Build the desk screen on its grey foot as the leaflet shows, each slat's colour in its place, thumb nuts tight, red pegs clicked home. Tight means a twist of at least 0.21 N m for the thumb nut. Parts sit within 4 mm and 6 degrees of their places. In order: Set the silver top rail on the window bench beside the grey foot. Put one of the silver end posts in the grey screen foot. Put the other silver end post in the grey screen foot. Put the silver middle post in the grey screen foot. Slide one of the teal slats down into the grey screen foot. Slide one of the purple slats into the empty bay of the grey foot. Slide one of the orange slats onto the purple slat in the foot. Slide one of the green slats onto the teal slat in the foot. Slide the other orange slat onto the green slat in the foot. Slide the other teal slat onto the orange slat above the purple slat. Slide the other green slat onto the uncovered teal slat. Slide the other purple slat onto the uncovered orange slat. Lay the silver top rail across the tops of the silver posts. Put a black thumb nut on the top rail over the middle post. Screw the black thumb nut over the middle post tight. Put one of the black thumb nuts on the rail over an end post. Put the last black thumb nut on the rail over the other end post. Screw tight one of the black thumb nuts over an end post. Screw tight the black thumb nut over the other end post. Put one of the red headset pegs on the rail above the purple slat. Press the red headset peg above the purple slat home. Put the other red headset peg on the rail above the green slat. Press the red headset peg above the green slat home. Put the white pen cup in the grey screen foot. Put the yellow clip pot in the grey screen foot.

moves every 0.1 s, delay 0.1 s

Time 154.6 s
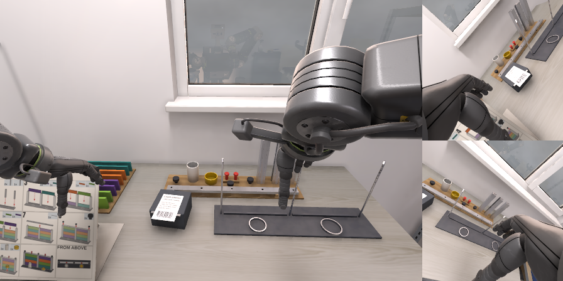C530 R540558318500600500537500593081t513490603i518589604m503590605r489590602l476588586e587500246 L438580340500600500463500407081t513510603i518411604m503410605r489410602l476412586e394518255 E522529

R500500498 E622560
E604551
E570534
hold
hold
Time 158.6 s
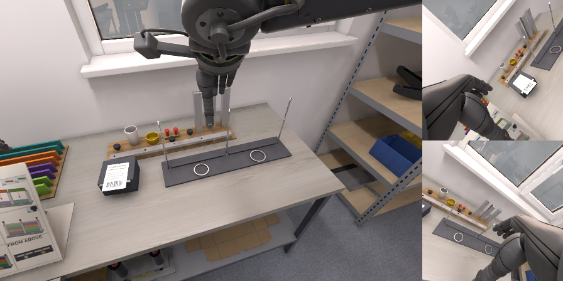C544 R504552327500600500500500600081t513490603i518589604m503590605r489590602l476588586e574495276 L401574309500600500500500400081t513510603i518411604m503410605r489410602l476412586e391512214 E500543

hold
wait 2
R501499498
Lr500502500
Li501500500m501500500r500521501l501508504
Li502500500r501546487l503534504
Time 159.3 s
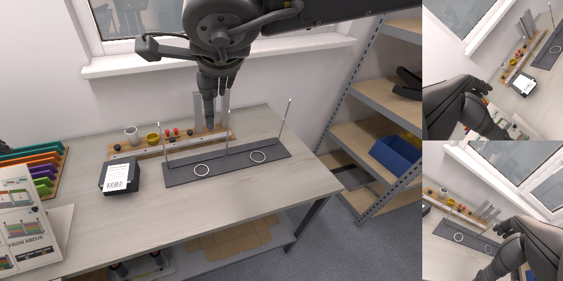C544 R504553327500600500500500600081t513490603i518589604m503590605r489590602l476588586e574494276 L401575309500600500500500400081t513510603i518411604m503410605r489411602l476412586e391512214 E500543

Lm502500500r502551465l506553487
Lr502535454l505545465
Lr501513466l503524463
Lr501502488l500503477
Lr500500498l500499490
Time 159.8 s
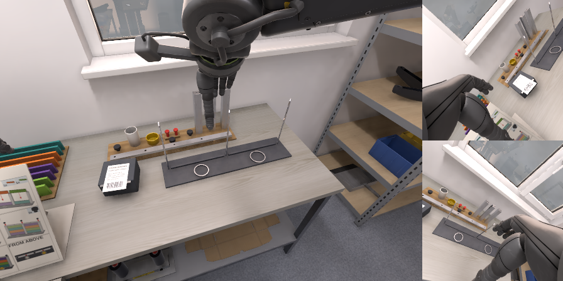C544 R504553327500600500500500600081t513490603i518589604m503590605r489590602l476588586e574494276 L401575309500600500500500400081t513510603i520411604m505410605r491466558l482468557e391512214 E500543

Lr500500498
L501500498
L500501497501499498500e496507497
L499504495501497496500r500500499e492514494
L498507494501496493500e488522491
